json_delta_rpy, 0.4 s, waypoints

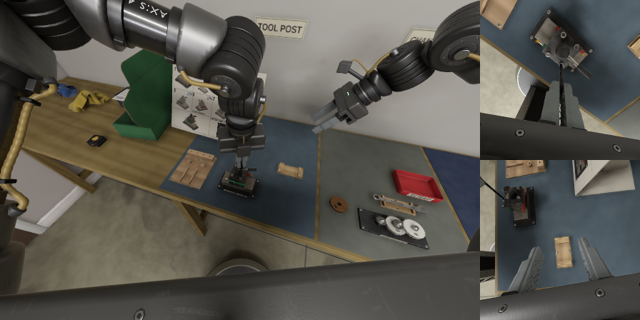R 504 -271 244, 18 55 -82, 95 -31 0, 50. L 412 -31 186, -1 0 -100, 6 -100 0, 4. Base. Head -4 51. Camera 126 -6 559, 62 -5 -78, -8 -100 0

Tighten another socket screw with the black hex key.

{"right": {"position": {"x": 0.5, "y": 0.5, "z": 0.1}, "rotation": {"roll": 0.1, "pitch": 0.2, "yaw": 0.6}}, "left": {"position": {"x": 3.5, "y": -6.3, "z": 0.0}, "rotation": {"roll": 0.0, "pitch": 0.3, "yaw": 56.2}, "grip": 0.00}, "base": {"forward": -0.1, "left": 0.0, "turn_left": 0.0}, "head": {"pan": -0.1, "tilt": 0.0}}
